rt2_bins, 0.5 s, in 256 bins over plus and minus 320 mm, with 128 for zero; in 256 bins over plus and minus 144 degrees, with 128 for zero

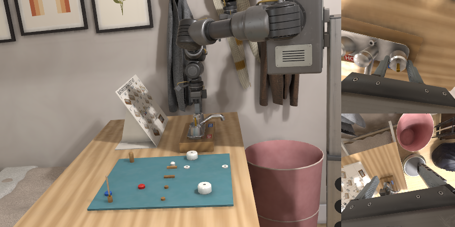R 380 -400 410, -1 0 -100, -97 -23 0, 110. L 486 -95 100, 0 0 -100, 24 -97 0, 47. Base. Camera -57 1492 575, 38 -89 -26, -92 -37 -10

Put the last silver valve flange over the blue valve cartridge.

0 128 128 128 128 128 128 0 128 128 123 128 128 128 157 128 128 128
